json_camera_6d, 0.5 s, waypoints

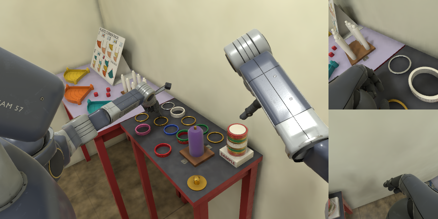R 259 26 629, -4 59 81, 98 17 -8, 96, tips 15 -12 123, 21 106 124, 4 106 125, -13 107 122, -28 104 102. L -26 21 1228, 35 74 57, 28 50 -82, 7, tips 17 -31 106, 18 -63 108, 7 -43 74, -10 -40 66, -21 -39 60. Base. Camera 718, -12 -83 -55
{"right": {"position": [0.259, 0.026, 0.629], "rotation": [0.184, -0.788, 0.588, 0.982, 0.171, -0.077], "gripper": 0.096, "thumb": [0.015, -0.012, 0.123], "index": [0.021, 0.106, 0.124], "middle": [0.004, 0.106, 0.125], "ring": [-0.013, 0.107, 0.122], "little": [-0.028, 0.104, 0.102]}, "left": {"position": [-0.026, 0.021, 1.228], "rotation": [0.895, -0.445, 0.037, 0.283, 0.501, -0.818], "gripper": 0.007, "thumb": [0.017, -0.031, 0.106], "index": [0.018, -0.063, 0.108], "middle": [0.007, -0.043, 0.074], "ring": [-0.010, -0.040, 0.066], "little": [-0.021, -0.039, 0.060]}, "base": [0.000, 0.000, 0.000]}

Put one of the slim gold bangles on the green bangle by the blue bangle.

{"right": {"position": [0.259, 0.026, 0.628], "rotation": [0.184, -0.788, 0.587, 0.982, 0.172, -0.077], "gripper": 0.096, "thumb": [0.015, -0.012, 0.123], "index": [0.021, 0.106, 0.124], "middle": [0.004, 0.106, 0.125], "ring": [-0.013, 0.107, 0.122], "little": [-0.028, 0.104, 0.102]}, "left": {"position": [-0.023, 0.041, 1.239], "rotation": [0.895, -0.444, 0.038, 0.284, 0.503, -0.816], "gripper": 0.007, "thumb": [0.017, -0.030, 0.106], "index": [0.018, -0.063, 0.108], "middle": [0.007, -0.043, 0.075], "ring": [-0.010, -0.040, 0.066], "little": [-0.021, -0.039, 0.060]}, "base": [0.000, 0.000, 0.000]}
